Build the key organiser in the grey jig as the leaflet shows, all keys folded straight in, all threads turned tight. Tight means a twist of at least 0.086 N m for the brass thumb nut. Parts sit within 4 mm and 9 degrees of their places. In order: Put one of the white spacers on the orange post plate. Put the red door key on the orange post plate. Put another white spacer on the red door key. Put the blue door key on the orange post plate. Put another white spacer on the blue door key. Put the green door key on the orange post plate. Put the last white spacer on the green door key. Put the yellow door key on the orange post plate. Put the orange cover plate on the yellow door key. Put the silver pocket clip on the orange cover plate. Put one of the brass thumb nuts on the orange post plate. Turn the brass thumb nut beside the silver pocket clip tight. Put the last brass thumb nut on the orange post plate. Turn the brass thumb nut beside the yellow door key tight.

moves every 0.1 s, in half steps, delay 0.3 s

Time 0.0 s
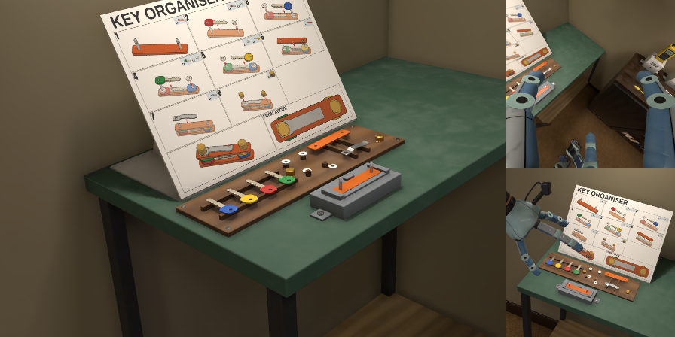C524 R580520447523567571587518454142t500418647i571541647m429541647e564459317

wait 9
R500502502t500501500i499500500m501500500
R493508507497494495500t500512500i490494500m510494500
R485516513493484493500
R475530524489472485500t500510499i491495499m509495499
R465542532485464481500t500507499i491495499m509495499
R456552538482456476500t500506500i490495500m510495500
R454556538482452476500t500505500i490494500m510494500
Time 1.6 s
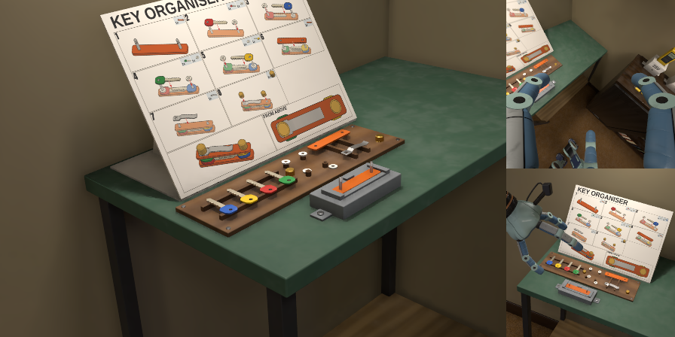C524 R578522448521568570590514459128t500428647i562536647m438536647e564459320

R452558535484452476500t500506500i489494500m511494500
R451560533487452475500t500507500i490494500m510494500
R451562529489450475500t500508500i490494500m510494500
R452562527489450475500t500509500i490494495m510494495
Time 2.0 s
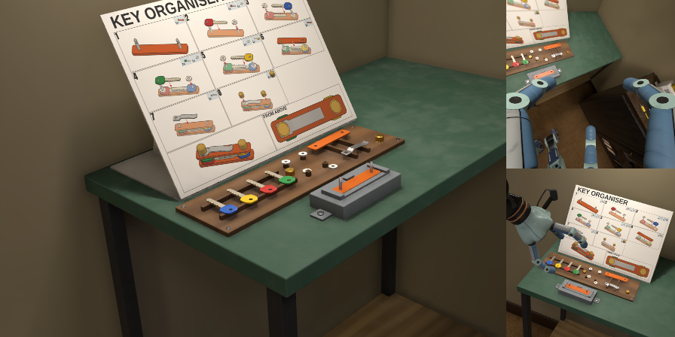C524 R569533455512574566599495488106t500436647i551530647m449530647e565455332

R452564525491450476500t500509500i490494492m510494492
R451566523490450478500t500509500i488493487m512493487
R451570521491448476500t500511495i490494490m510494490
R452570517493448476500t500512492i490494494m510494494
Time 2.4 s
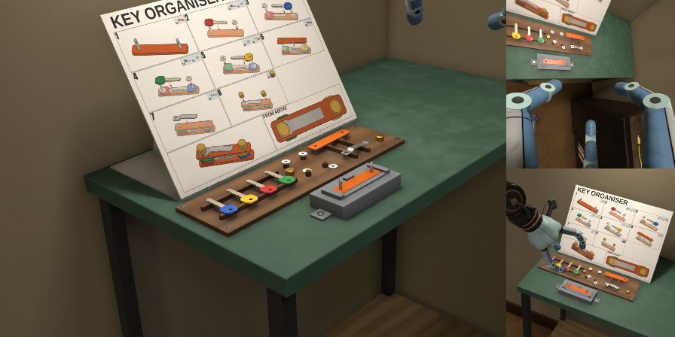C524 R559546462503579562594477525080t500446647i539523646m461523646e564454348

R455570513495450476500t500512489i491495498m509495498
R459566510496454479500t500513491i495497500m505497500
R464558507498460481500t500510494i496498500m504498500
R471546504497468485500t500507497
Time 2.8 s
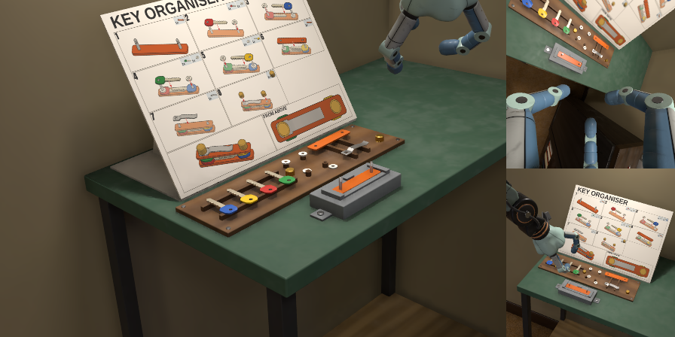C524 R547563466495583555568463563046t500462640i524514633m476514633e561456367

R481532502498478489500t500505499i498499500m502499500
R488518500499486494500t500504500
R494508499t500505500
Rt500504499i498499499m502499499
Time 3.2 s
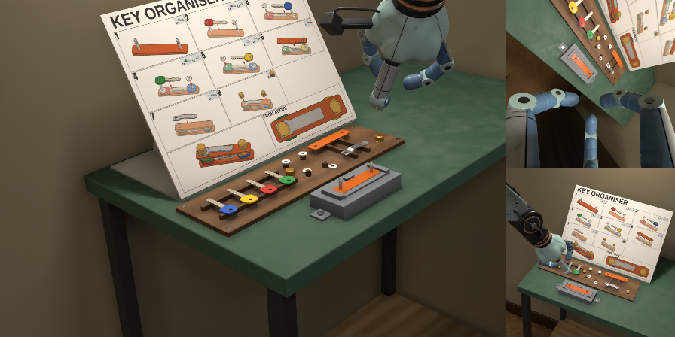C524 R540574468491586551544457579031t500474633i519511633m481511633e558459376

Rt500500499i499500500m500499500
Rt500501500i501500500m499500500
Ri501500500m499500500 B501500500
Rt500501501 B509497500
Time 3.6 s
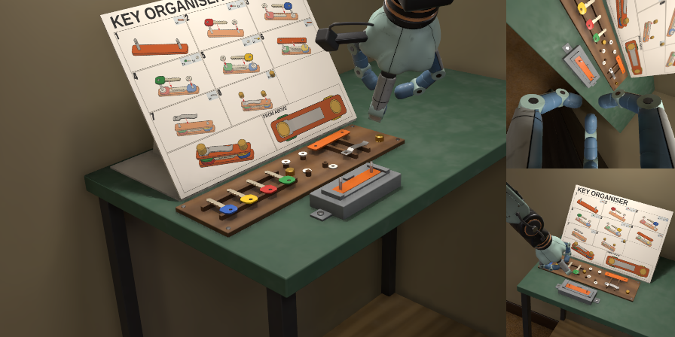C524 R539576468491586550539457581025t500479632i517510632m482510632e558460377

B523493500
B536490500
B540489500
B533491500
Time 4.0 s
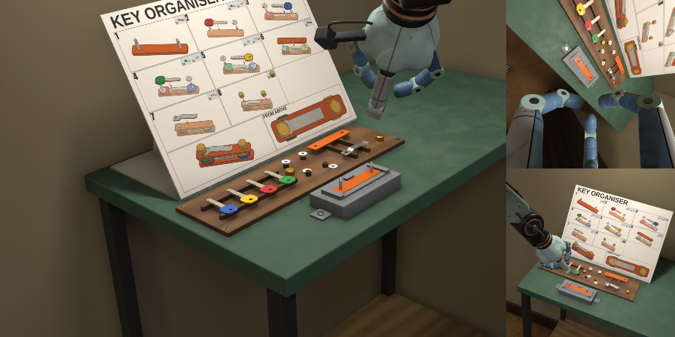C524 R539576469491586551539456581026t500479633i518510632m482510632e557460378

B518495500
hold
hold
R501498496
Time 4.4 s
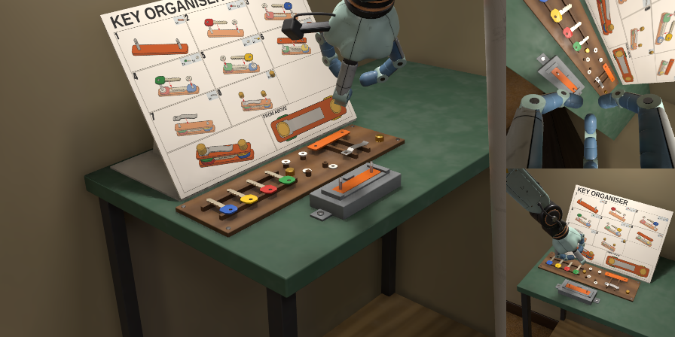C524 R530577485491586550539457581026t500479633i518510632m482510632e548460394

hold
hold
hold
hold
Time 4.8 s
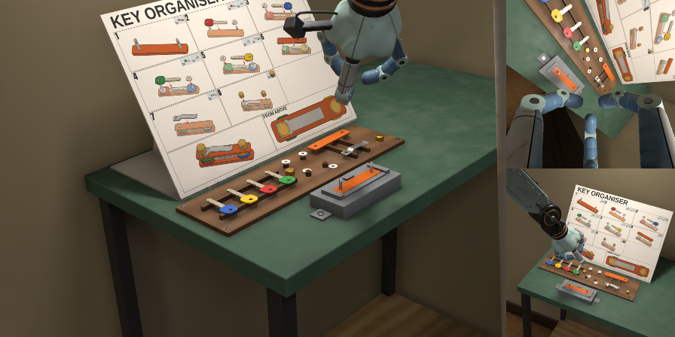C524 R531576483491586550539457581026t500479633i518510632m482510632e549460393

R497508514494500499500
R495520534486500497500
R491538557477502493500
R490554571469502492500
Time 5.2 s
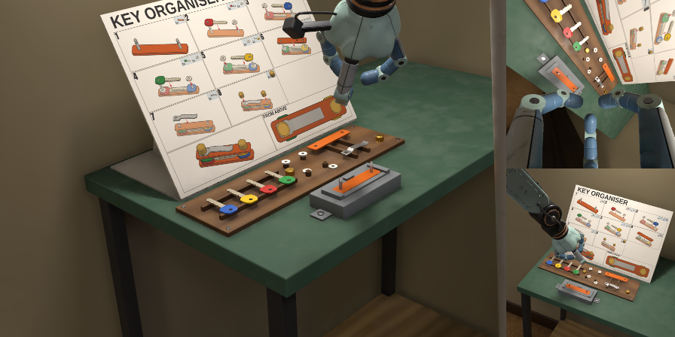C524 R530577484491587549539458582026t500479633i518510632m482510632e548460395

R491570576463500493500
R492580572460500494500
R494590560462500495500
R497594546466500495500
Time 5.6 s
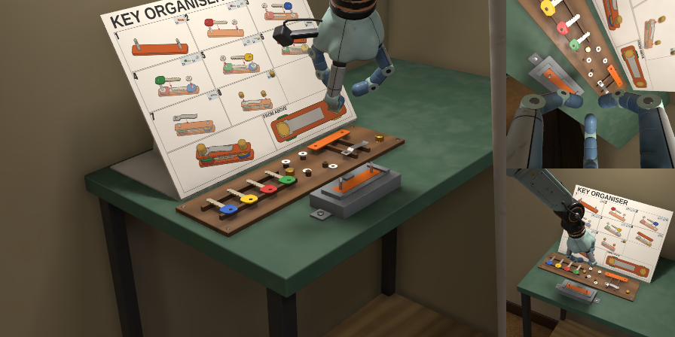C524 R528588498496596528538475589026t500479633i518510632m482510632e544471415

R498582530476500497500
R499566516484500499500
R501546506
R500530502
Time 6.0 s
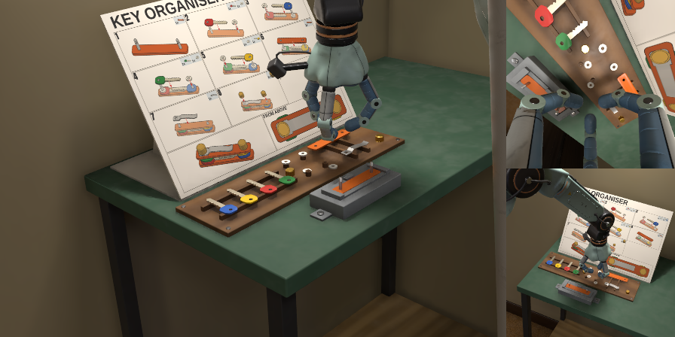C524 R528605507500600505538496593026t500479633i518510632m482510632e541488433

R500512500
R500504498500500500500
hold
hold
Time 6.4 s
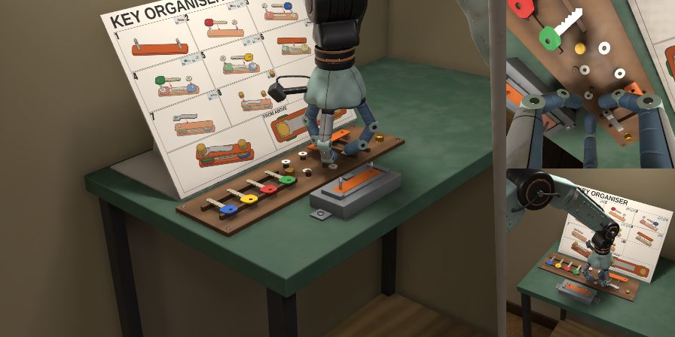C524 R528614508500600500538500593026t500479633i518510632m482510632e541498441

R499506504500490500500t500499500i501501500m499501500
R499512506500484500500
R499518504500488500500
R500518500
R500514500
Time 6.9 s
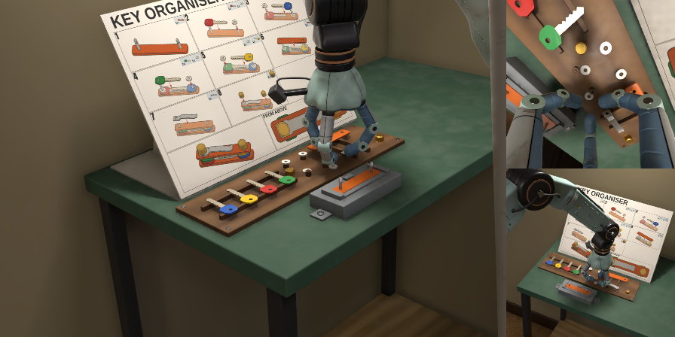C524 R528615508500600500533500594027t500479633i519511632m481511632e540499441

R500510500
hold
hold
Rt500505500i496498500m504498500
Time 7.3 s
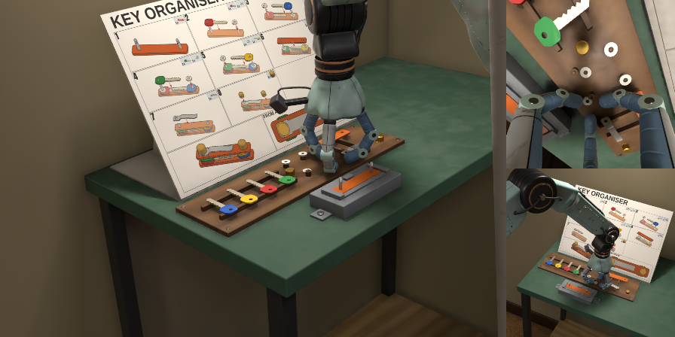C524 R528619509500600500530500595028t500478633i519511632m481511632e540501442

hold
Rt500505500i496498500m504498500
Rt500504500i496497500m504498500
Rt500503500i496497500m504498500
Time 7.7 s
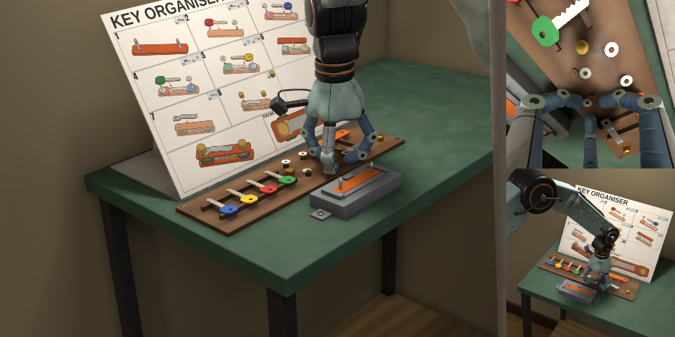C524 R528619509500600500530500595022t500482633i517510633m483510633e540501442

Rt500504500i496497500m504497500
Rt500504500i496498500m504497500
Rt500504500i496498500m504497500
Rt500504500i495498500m505498500
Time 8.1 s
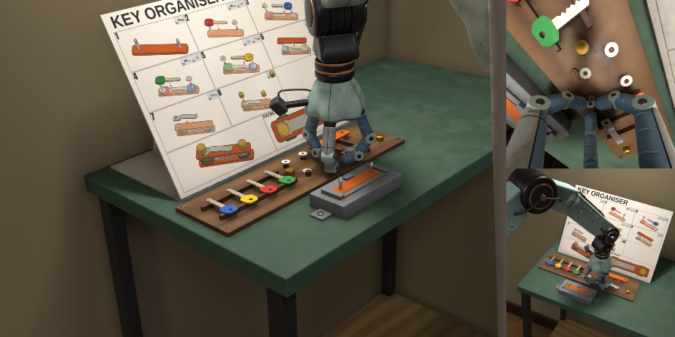C524 R528619509500600500530500595013t500486633i513507633m487508633e540501442

Rt500501498i498499498m502499498
Rt500502497i496498496m504498496
hold
hold
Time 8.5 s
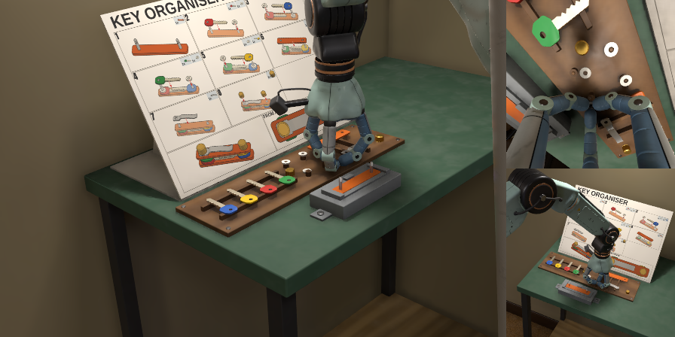C524 R528619509500600500530500595008t500489634i511506634m489506634e540501442

hold
R500488500
R500472498500498500500
R506454491500492500500
R512444482500484500500
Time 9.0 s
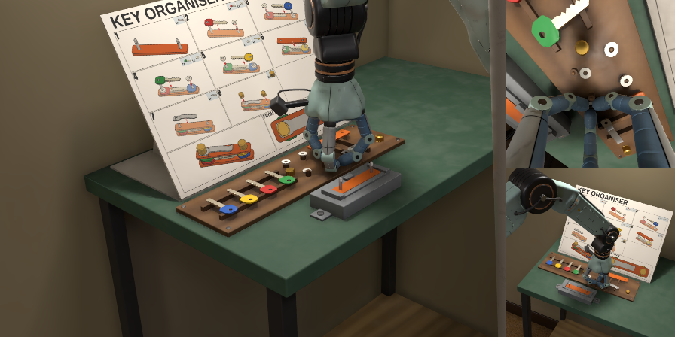C524 R528619509500600500530500595008t500488632i511506632m489506632e540501442

R520452469500470498500
R529468457500456498500
R535484450498450500500
R535496450498450500500
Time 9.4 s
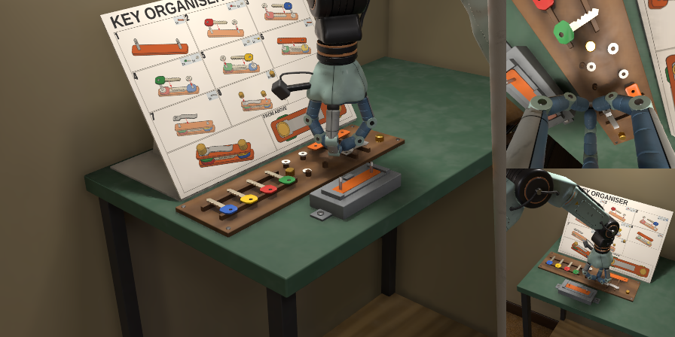C524 R529609506500600500521500598008t500488632i511506633m489506632e542492437

R529504457498456500500
R523506466500466498500
R515508478500478498500
R506510489498488500500
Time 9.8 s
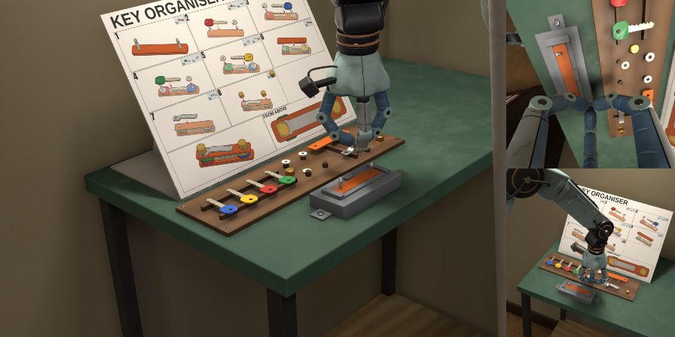C524 R536606496500600500485500599008t500488632i511506632m489506632e545484431

R503506496
hold
R500500500
hold
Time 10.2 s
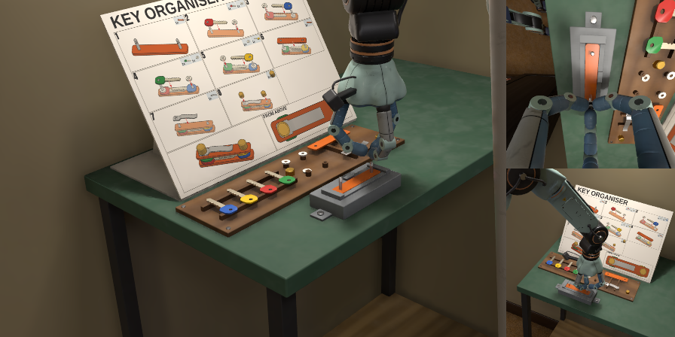C524 R539607491500600500471500596008t500488632i511506632m489506632e546483430

hold
R500504500
R500510500
R500512502
R500510502
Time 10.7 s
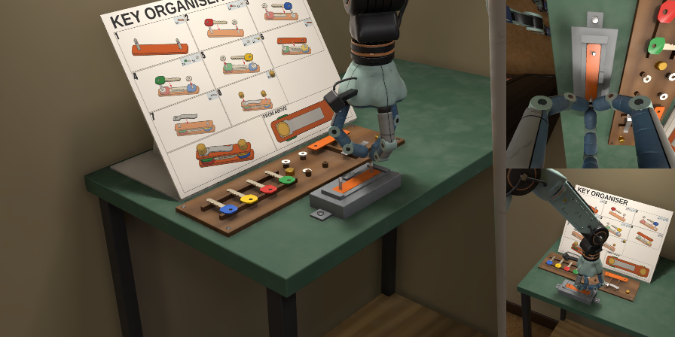C524 R539608491500600500471500596008t500488632i511506632m489506632e546483430

R500510500
R500510500
R500510500
R500510500
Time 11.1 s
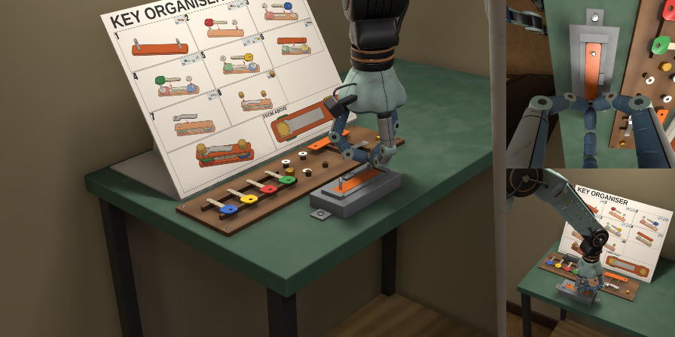C524 R539610492500600500471500596008t500488632i511506632m489506632e546485432

R500512500
R500510500
R500506500
hold
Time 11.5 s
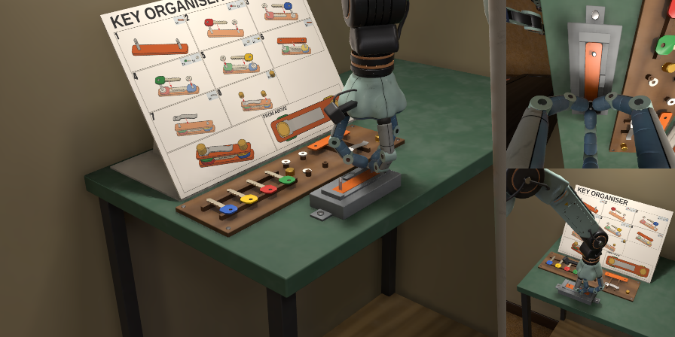C524 R539613492500600500471500596008t500488632i511506632m489506632e545486433

hold
hold
Rt500501500i498499499m502499499
Rt500500501i499500500m501500500
Rt500498500i502501500m498501500
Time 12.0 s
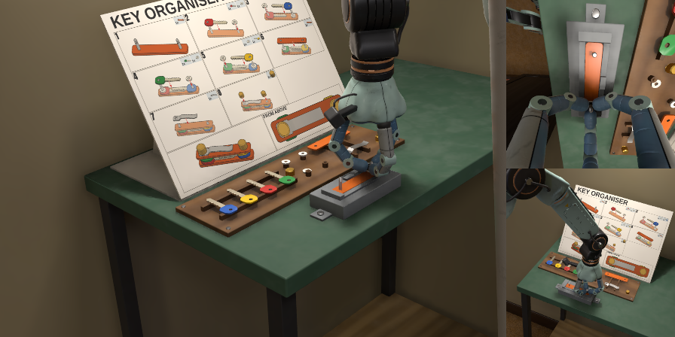C524 R539613491500600500471500596008t500488632i511506632m489506632e545486433

Rt500496500i503502500m497502500
hold
hold
hold
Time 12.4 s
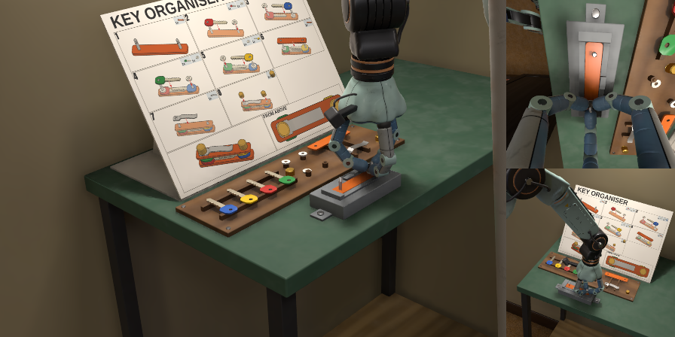C524 R539613491500600500471500596010t500487633i511506633m489506633e545486433

hold
R500492500
R500478500
R492468498500498500500t500492500i507504500m493504500
R480468496500494500500
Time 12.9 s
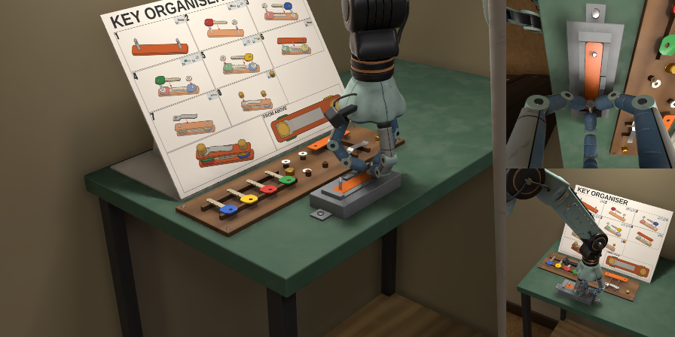C524 R539613491500600500471500596015t500484633i514508633m486508633e545486433

R458474494500486500500
R431484490500476500500
R411494488500468500500
R401498486500464500500
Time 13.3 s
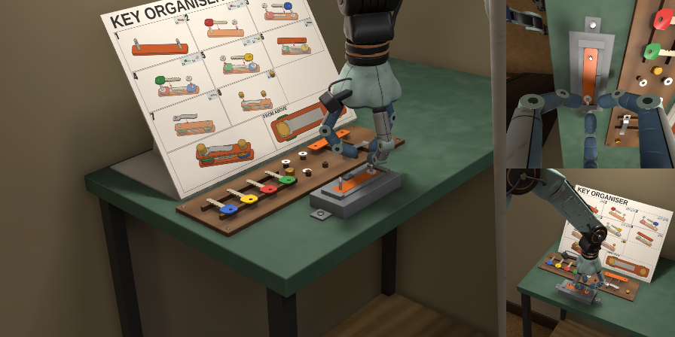C524 R536607491500600500468500595028t500478633i519511633m481511633e545483430

R401502486500466500500
R405502487500468500500
R419512488500472500500
R440524492500478502500
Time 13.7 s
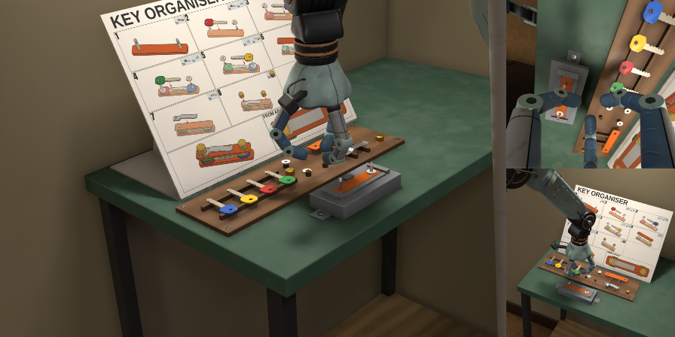C524 R514605488501600500444500583031t500476633i520512633m480512633e534484427

R464528497500486502500
R484524497
R496514499
R500506500
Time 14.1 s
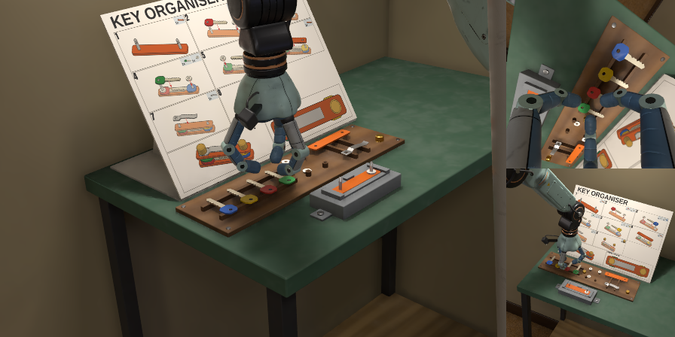C524 R501610486501600500431500572031t500476633i520512633m480512633e527488428

hold
hold
R504508503t500501500i499500500m501500500
R505516505
R504522503
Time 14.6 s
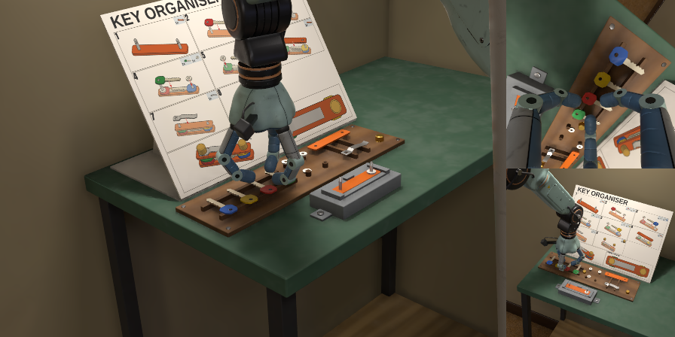C524 R500612486500600500430500572031t500476633i520512633m480512633e527489428

R500522502
R498518500
R500510500t500505500i496497500m504497500
R500504500
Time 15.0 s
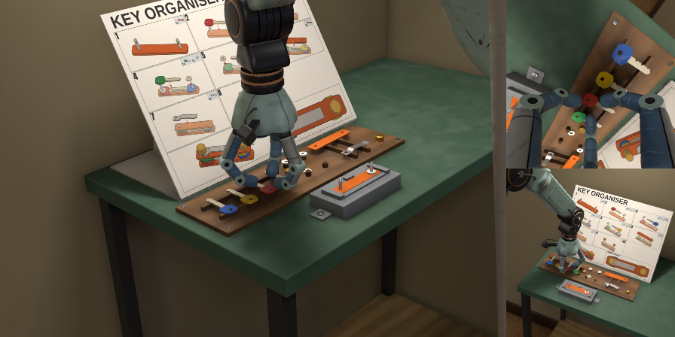C524 R501615487500600500430500572030t500477633i520512633m480512633e526492430

Ri496497500m504497500
Rt500504500i495497500m505497500
Rt500500499i498499499m502499499
Rt500501498i496498497m504498497
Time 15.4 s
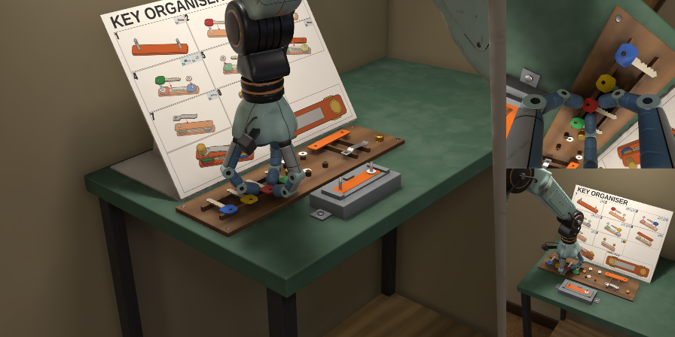C524 R501617487500600500430500572022t500481633i517509633m483509633e526493431

R500500500
R502488500500502500500i497499498
R502472498500504500500
R511458496500516500500
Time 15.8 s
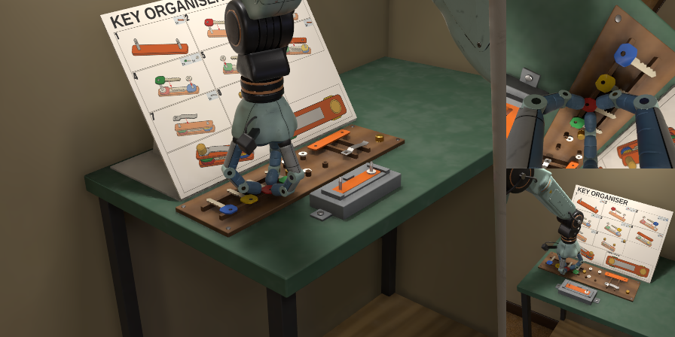C524 R501617487500600500430500572020t500482632i515508632m484509632e526492431

R520456494500532500500
R528464493500548500500
R535478491500560500500
R541488490498566500500
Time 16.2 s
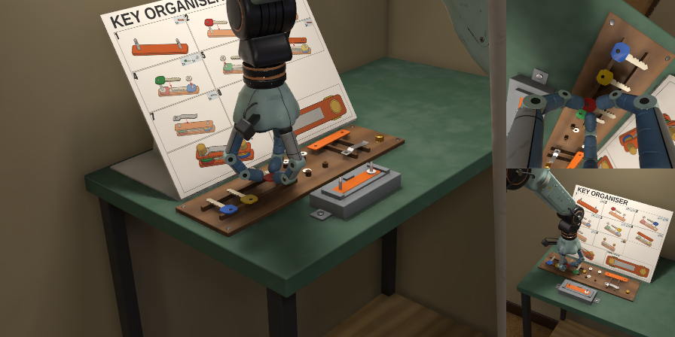C524 R502610486500600500437500578020t500481632i515508632m485508632e528489429

R540494492500568502500
R540500492500566500500
R541500490498568500500
R541500490498568500500
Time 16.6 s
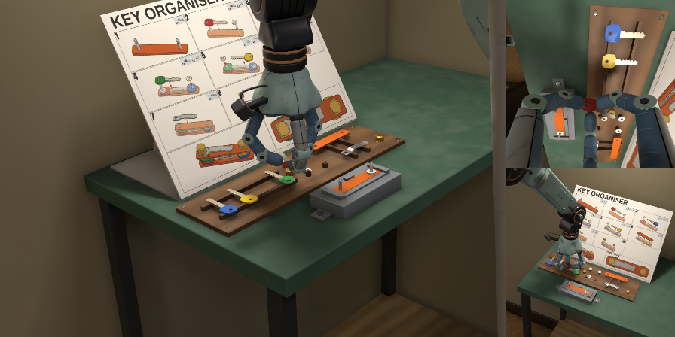C524 R510606484500600500477500597020t500481632i515508632m485508632e532484425

R541500490500566500500
R539502489500564500500
R536502491500560500500i498498498m502498498
R530504492500550500500
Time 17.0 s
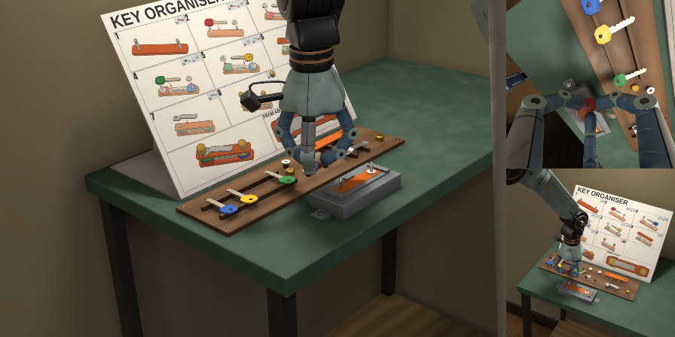C524 R520606482500600500533500594020t500481632i515508632m485508632e537480424

R524506495500540500500
R515508495500526500500
R509508498500516500500
hold
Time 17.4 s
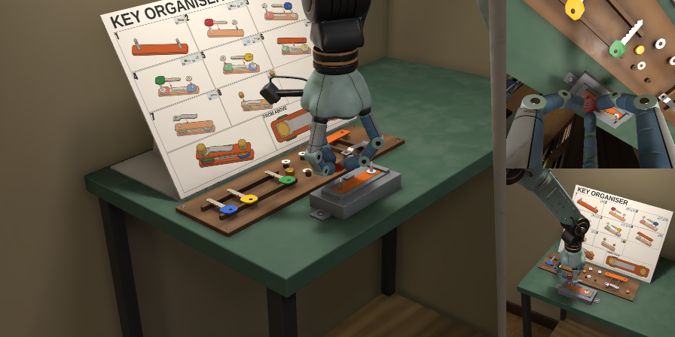C524 R526607480500600500564500577020t500481632i515508632m484508632e539479424

hold
hold
R500504500
R500508502
